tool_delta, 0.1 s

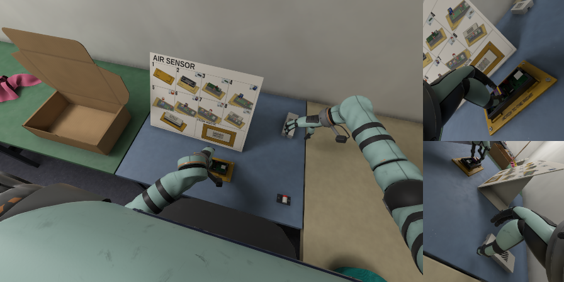R 330 606 384, 0 100 0, -92 0 39, 59, tips 13 4 105, 20 76 106, 5 76 105. L -11 640 283, 1 100 4, -28 5 -96, 8, tips 13 -25 104, 13 -54 105, 5 -38 53. Base. Head 16 59. Camera 683, 0 86 51, 100 0 0

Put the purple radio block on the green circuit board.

R500500500500500500500t500500500i500500500m500500500 L501500503501500500492t502483495i503516494m500500500 B500500500 E500500
